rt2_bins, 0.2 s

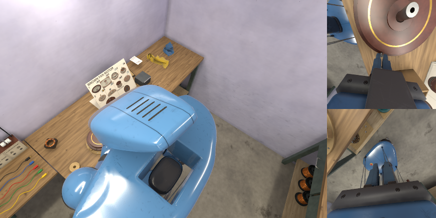R 200 -198 99, 0 0 -100, -56 -83 0, 17. L 424 -175 88, 1 4 -100, 95 -32 0, 8. Base. Camera -145 198 1380, 25 -51 -83, -81 -58 11

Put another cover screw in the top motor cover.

0 128 128 128 128 128 128 209 128 128 123 128 128 128 255 128 128 128
